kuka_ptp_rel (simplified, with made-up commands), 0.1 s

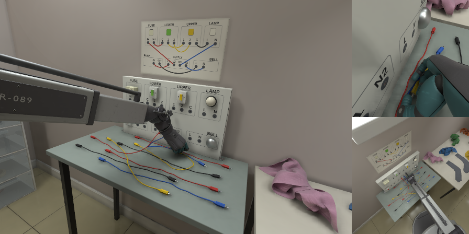R joints -7 74 177 -25 -49 103, 800 47 796, 37 36 -86, 31 -92 -25, 16, tips 17 23 104, 17 73 105, 7 36 87, -8 31 78, -18 32 71. Torso joints 667. Base. Camera 239 -446 1191, 70 65 -29, 70 -71 8

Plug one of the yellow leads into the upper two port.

PTP_REL {A1 -0.05, A2 -0.30, A3 0.6, A4 -0.14, A5 0.26, A6 0.23}
GRIP(16.4)
